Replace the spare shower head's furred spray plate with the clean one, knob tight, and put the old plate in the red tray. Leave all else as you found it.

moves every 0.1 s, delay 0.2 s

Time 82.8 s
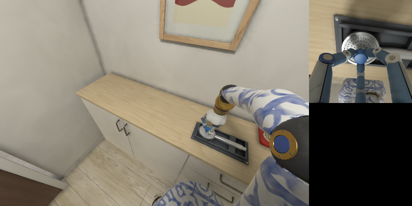C544 R576633337500600500552500415025t500480647i518510647m482511647e556537265

R500500500500524500500
hold
Rt500510496i489494495m510490494
hold
Rt500507498i492496497m508492496
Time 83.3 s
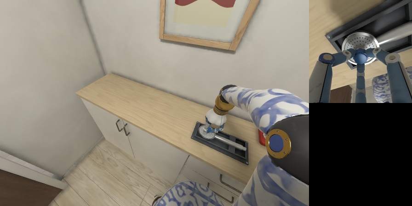C544 R576633337500600500507500400025t500480647i518510647m482511647e555537266

R500500500500499500500t500503499i497498499m503498499
R500500500500498500500t500500499i501500500m500501500
R500500500500497500500t500499500i501501500m499501500
R500500500500494500500t500499500i502501500m499501500
R500500500500483500500t500498500i502501500m498501500
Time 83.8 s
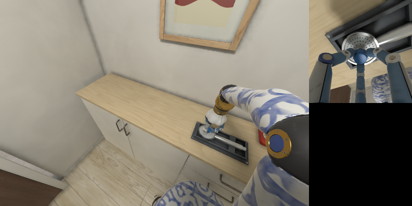C544 R576633337500600500509500400028t500478647i519511647m481512648e555537266

R500500500500470500500t500495499i505502499m495503499
R500500499500458500500m496502499
R500500499500449500500
R500500500500446500500i501501500m499500500
R500500500500445500500e508500498
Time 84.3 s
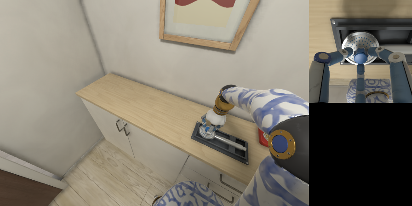C544 R576633337500600500558500418038t500473647i523513646m477514647e556537266

R500499500500445500500
R501499500500445500500
R500500500500444500500
R500500500500446501500
R500500500500446501500
